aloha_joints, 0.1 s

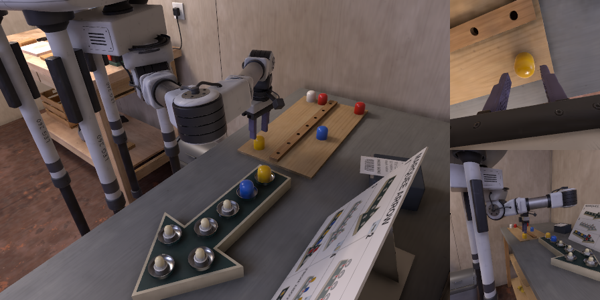R joints 42 97 -88 142 -82 85 -64, 493 148 69, -5 1 -100, -29 -96 0, 47. Torso joints 611. Base. Camera 831 -654 597, -42 72 -56, 89 46 -7
[0.736, 1.693, -1.538, 2.476, -1.427, 1.479, -1.113, 0.42, 0.611, 0.000, 0.000, 0.000]

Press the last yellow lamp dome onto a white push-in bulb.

[0.740, 1.692, -1.536, 2.478, -1.427, 1.478, -1.115, 0.42, 0.611, 0.000, 0.000, 0.000]
